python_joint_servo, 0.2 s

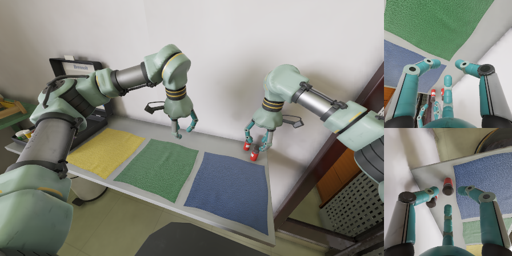R joints 93 12 -77 65 133 -130 -40, 596 -66 97, 0 0 -100, -76 65 0, 43, tips 0 -29 147, 26 15 147, -26 15 147. L joints 101 43 -80 107 -130 126 83, 500 214 150, 16 0 -99, 45 89 8, 34, tips 0 25 146, 22 -13 147, -21 -12 146. Torso joints 246. Base. Head 20 36. Camera 109 31 477, 76 28 -59, 34 -94 0
right.servo_j([1.617, 0.211, -1.347, 1.136, 2.322, -2.262, -0.698])
right.gripper.move(0.043)
right.move_thumb(0.000, -0.029, 0.147)
right.move_index(0.026, 0.015, 0.147)
right.move_middle(-0.026, 0.015, 0.147)
left.servo_j([1.760, 0.751, -1.391, 1.862, -2.270, 2.192, 1.442])
left.gripper.move(0.034)
left.move_thumb(0.000, 0.025, 0.146)
left.move_index(0.022, -0.013, 0.147)
left.move_middle(-0.021, -0.012, 0.146)
torso.move(0.246)
base.move(0.000, 0.000, 0.000)
head.move(0.349, 0.629)

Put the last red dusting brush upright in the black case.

right.servo_j([1.589, 0.216, -1.342, 1.151, 2.288, -2.242, -0.705])
right.move_middle(-0.025, 0.015, 0.147)
left.move_middle(-0.022, -0.012, 0.146)
